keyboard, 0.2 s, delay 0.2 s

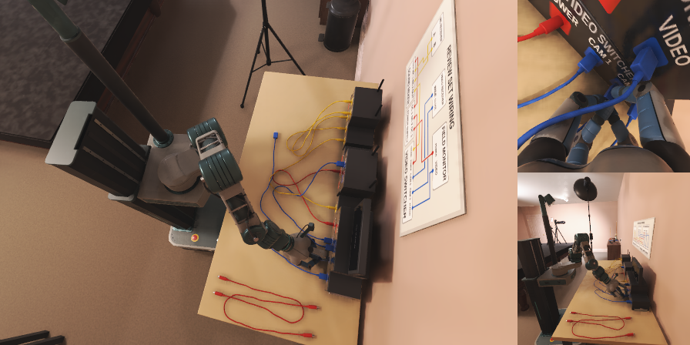R 112 1041 76, 65 73 -21, -22 -9 -97, 0, tips 0 -9 158, 31 0 157, 0 10 157, 9 0 142. Base. Camera 1064, -9 92 38, 100 10 0

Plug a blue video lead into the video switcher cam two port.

> thumb 0 -1 -1
